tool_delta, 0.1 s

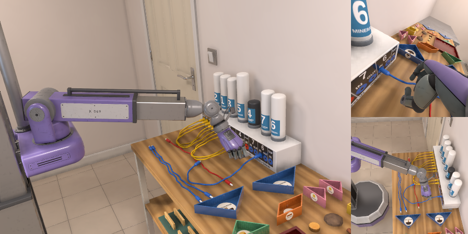R 186 704 1224, 18 95 23, 46 13 -88, 6, tips 18 30 104, 18 66 105, 7 36 87, -9 32 78, -18 32 70. Base. Camera 767, -4 38 92, 99 11 0

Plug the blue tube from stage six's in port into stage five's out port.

R500503501500500500501t500500500i500500500m500500500r500499499l500500500 B496509500
